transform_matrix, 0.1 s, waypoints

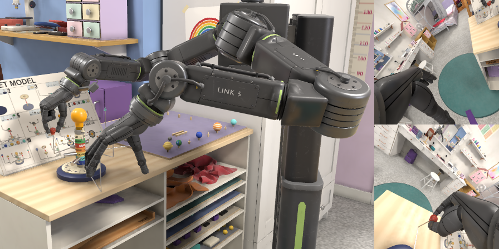R 589 99 170, 7 3 -100, 72 69 7, 5, tips 13 27 104, 13 53 106, 5 38 52, -8 36 47, -18 35 43. L 287 471 216, 0 0 -100, -99 -17 0, 81, tips 13 10 103, 18 -89 104, 3 -90 105, -11 -90 102, -24 -88 86. Base. Camera 57 1223 525, 13 -95 -27, -99 -14 2
right matrix: -0.690 0.721 0.065 0.589 0.724 0.689 0.033 0.099 -0.021 0.070 -0.997 0.170; gripper: 0.005; thumb: 0.013 0.027 0.104; index: 0.013 0.053 0.106; middle: 0.005 0.038 0.052; ring: -0.008 0.036 0.047; little: -0.018 0.035 0.043
left matrix: 0.172 -0.985 0.003 0.287 -0.985 -0.172 0.002 0.471 -0.002 -0.003 -1.000 0.216; gripper: 0.081; thumb: 0.013 0.010 0.103; index: 0.018 -0.089 0.104; middle: 0.003 -0.090 0.105; ring: -0.011 -0.090 0.102; little: -0.024 -0.088 0.086
base: 0.000 0.000 0.000

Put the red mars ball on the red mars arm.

right matrix: -0.689 0.722 0.055 0.589 0.724 0.689 0.025 0.099 -0.020 0.058 -0.998 0.170; gripper: 0.010; thumb: 0.013 0.024 0.104; index: 0.012 0.057 0.106; ring: -0.008 0.035 0.048; little: -0.018 0.034 0.043
left matrix: 0.172 -0.985 0.003 0.287 -0.985 -0.172 0.003 0.471 -0.003 -0.004 -1.000 0.216
